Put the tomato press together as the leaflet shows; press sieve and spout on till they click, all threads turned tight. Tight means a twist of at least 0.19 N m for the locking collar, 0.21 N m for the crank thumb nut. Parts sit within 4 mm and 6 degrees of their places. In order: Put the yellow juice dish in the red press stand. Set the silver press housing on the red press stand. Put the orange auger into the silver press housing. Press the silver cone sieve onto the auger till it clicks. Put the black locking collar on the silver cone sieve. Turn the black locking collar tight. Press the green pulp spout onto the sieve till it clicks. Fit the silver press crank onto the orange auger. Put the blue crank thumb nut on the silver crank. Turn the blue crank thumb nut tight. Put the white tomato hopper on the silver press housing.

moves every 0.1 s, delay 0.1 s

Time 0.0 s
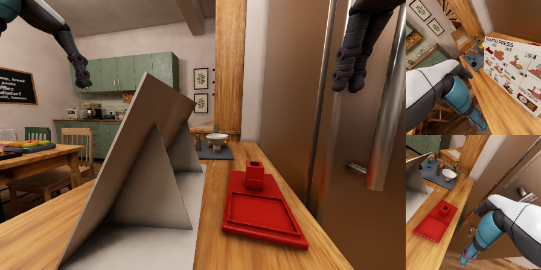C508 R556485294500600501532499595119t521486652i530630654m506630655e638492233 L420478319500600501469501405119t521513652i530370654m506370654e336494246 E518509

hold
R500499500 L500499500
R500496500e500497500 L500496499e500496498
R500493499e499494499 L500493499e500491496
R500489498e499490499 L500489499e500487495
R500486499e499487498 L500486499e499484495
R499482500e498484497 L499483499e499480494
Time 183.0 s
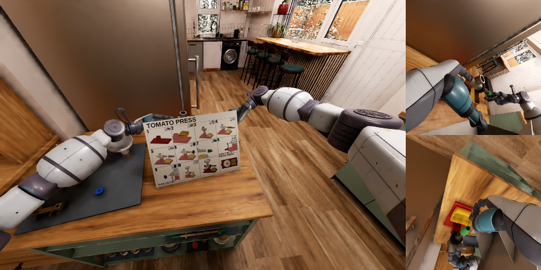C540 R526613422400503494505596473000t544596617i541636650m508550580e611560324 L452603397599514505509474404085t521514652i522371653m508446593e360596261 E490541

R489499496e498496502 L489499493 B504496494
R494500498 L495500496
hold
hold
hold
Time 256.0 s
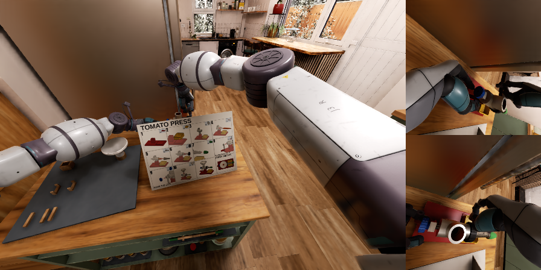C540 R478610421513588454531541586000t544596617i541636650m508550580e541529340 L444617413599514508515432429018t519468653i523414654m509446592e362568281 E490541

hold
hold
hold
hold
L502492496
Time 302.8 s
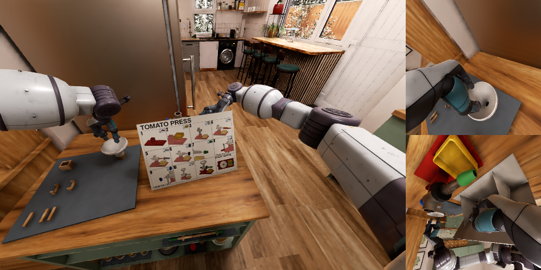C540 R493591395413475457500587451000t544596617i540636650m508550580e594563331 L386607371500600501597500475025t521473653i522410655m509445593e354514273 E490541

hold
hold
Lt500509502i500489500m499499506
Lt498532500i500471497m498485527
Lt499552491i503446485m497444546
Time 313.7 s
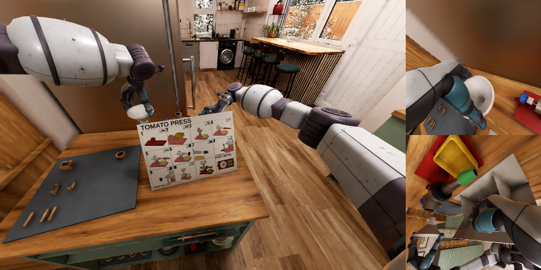C540 R493591395413476456500587451000t544596617i540636650m508550580e594563331 L424580394500600499588499453115t521512652i530376655m506378655e378502294 E490541

L543484526501507499500e533496521
L543487526500507499500e535498521
L543489527500507499500e536499520
L543495527501508500500
L541498525501508500500
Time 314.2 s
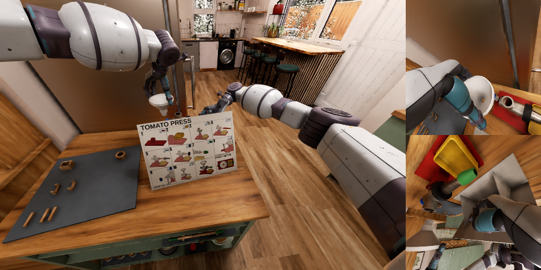C540 R493591395413475456500587451000t544596617i540636650m508550580e594563332 L448572409501600498581498442115t521512652i530376655m506378655e397500305 E490541

L530504518501506499500
L518508511501504499500
L507507504
hold
hold
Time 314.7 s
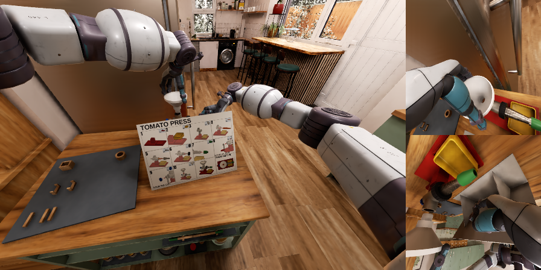C540 R493591395413475456500587451000t544596617i540636650m508550580e594563331 L462574417502600498575498434115t521512652i530376655m506378655e408504311 E490541

hold
hold
hold
hold
hold
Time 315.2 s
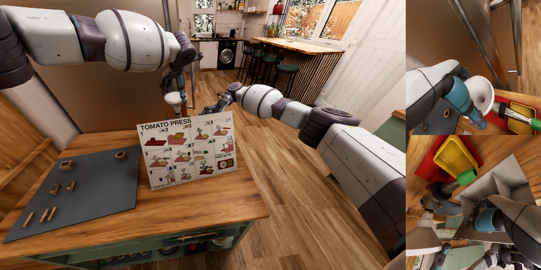C540 R493591395413475456500587451000t544596617i540636650m508550580e594563331 L462574417502600499575498434115t521512652i530376655m506378655e408504311 E490541

L499501501
L500503501t502485503m500504500
L500505501e502500501
L500505501499500499500e502500501
L500504501
L500505500500500500500
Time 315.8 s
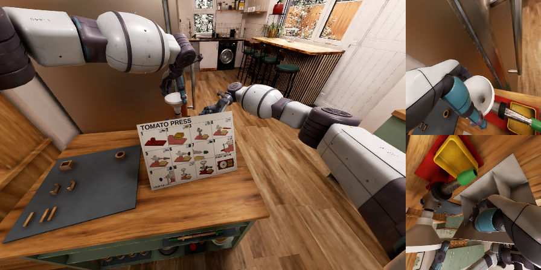C540 R493591395413475456500587451000t544596617i540636650m508550580e594563331 L462576417502600498575497434114t522511652i530376655m506378655e408504312 E490541

L500505500
L500505500t500486503
L500505500
L500505500
L500505500
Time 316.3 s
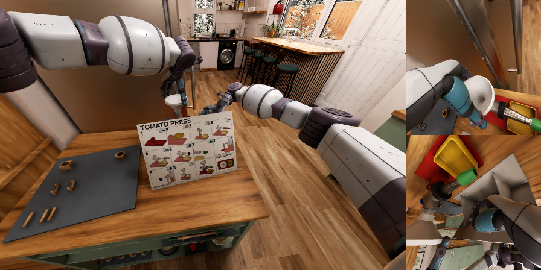C540 R493591395413476456500587451000t544596617i540636650m508550580e594563331 L462579417502600498575497434114t522511652i530376655m506378655e408506312 E490541

L500505500
L500505500
L500505500t499486503
L500505499
L500505499
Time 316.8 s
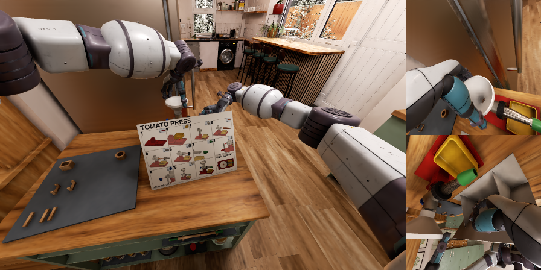C540 R493591395413476456500587451000t544596617i540636650m508550580e594563331 L462581418502600498575497434114t522511652i530376655m506378655e408507313 E490541

L500504500
hold
L500500500
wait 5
Lt500489503i499507501m500503500
Lt500496501i500503500m500501500
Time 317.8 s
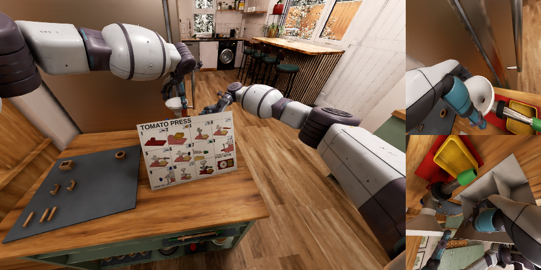C540 R493591395413475456500587451000t544596617i540636650m508550580e594563331 L462583417502600498575497434114t521512652i530376655m506378655e408508313 E490541

Lt500499500i500499500m500499500
Lt501500500
Lt500501500i500499501m500499500
Lm500499500
Lt500501500i500499500m500497500
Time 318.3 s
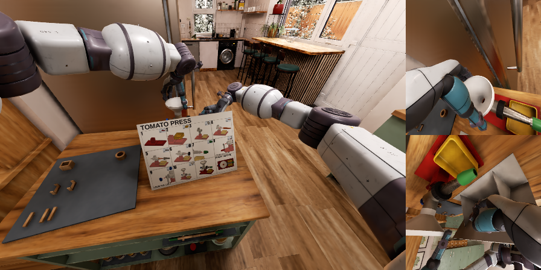C540 R493591395413475456500587451000t544596617i540636650m508550580e594563331 L462583417502600498575497434118t521514652i530374654m506377655e408508313 E490541

Lt500504498i500495498m500492499
Lt501507496i500491495m500489497
Lt500507496i500486493m500490497
Lt500502499i500485492
Li500493495m500498499
